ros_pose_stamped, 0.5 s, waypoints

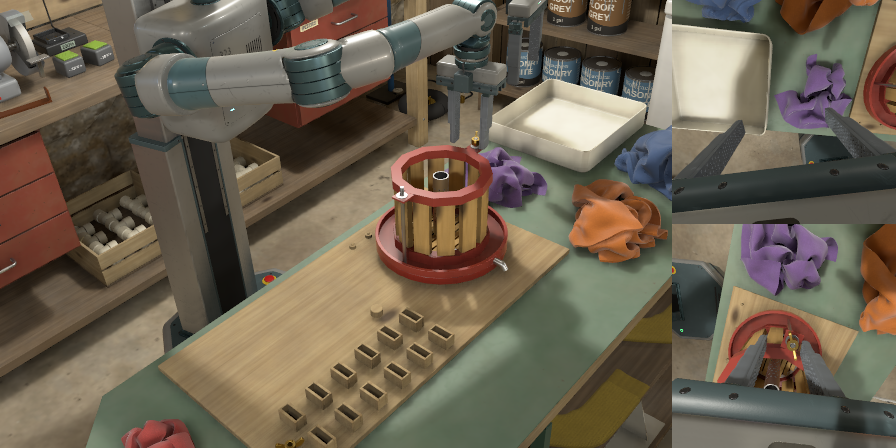R 651 56 215, 0 -2 -100, 100 -6 0, 54. L 666 341 257, 0 0 -100, 0 -100 0, 128. Base. Camera 1143 -1193 967, -46 68 -58, 86 51 -9
right_pose: {position: {x: 0.6509, y: 0.0558, z: 0.2146}, orientation: {x: 0.727, y: 0.686, z: -0.005, w: 0.007}}
right_gripper: {position: 0.0537}
left_pose: {position: {x: 0.6662, y: 0.3405, z: 0.2567}, orientation: {x: 1.000, y: 0.000, z: -0.001, w: 0.001}}
left_gripper: {position: 0.1280}
base: {forward: 0.0000, left: 0.0000, turn_left: 0.000}

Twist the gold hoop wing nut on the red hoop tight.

right_pose: {position: {x: 0.6116, y: 0.0676, z: 0.2147}, orientation: {x: 0.727, y: 0.686, z: -0.001, w: -0.001}}
